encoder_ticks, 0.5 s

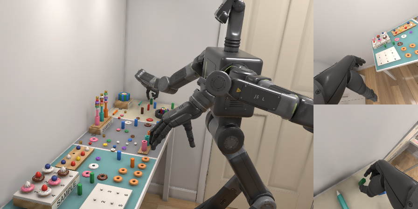R joints 39 33 56 43 -57 -88 110, 251 -767 850, 6 -25 -97, -97 -24 0, 15, tips 15 26 125, 15 68 126, 6 44 74, -10 40 66, -22 39 59. L joints 94 116 -79 133 87 -67 19, 276 439 1113, 0 0 -100, -100 0 0, 96, tips 15 12 123, 21 -106 124, 4 -106 125, -13 -107 122, -28 -104 102. Torso joints 367. Base. Camera 409 1195 1503, -9 -94 -33, -99 7 7
2496,2425,2689,2542,1405,1047,3304,15,15,26,125,15,68,126,6,44,74,-10,40,66,-22,39,59,3123,3367,1145,3564,3037,1289,2267,96,15,12,123,21,-106,124,4,-106,125,-13,-107,122,-28,-104,102,367,0,0,2048

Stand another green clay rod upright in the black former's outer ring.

2494,2428,2690,2524,1407,1060,3318,15,15,26,124,15,68,126,6,44,74,-10,40,66,-21,39,59,3123,3367,1145,3564,3037,1289,2267,96,15,12,123,21,-106,124,4,-106,125,-13,-107,122,-28,-104,102,367,0,0,2048
